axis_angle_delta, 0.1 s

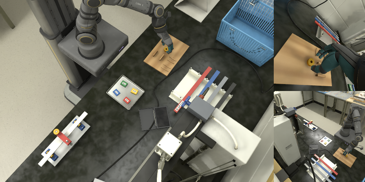R 403 216 4, 0 0 -100, 93 -37 0, 35, tips 13 15 104, 20 63 105, 5 63 105. Base. Camera 726 -457 1222, -23 29 -93, 79 61 0

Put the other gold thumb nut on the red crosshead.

position: 0.2 0.5 -1.8; rotation: 0.83 -0.51 0.21 0.2; thumb: 0.0 0.0 0.0; index: 0.0 0.0 0.0; middle: 0.0 0.0 0.0
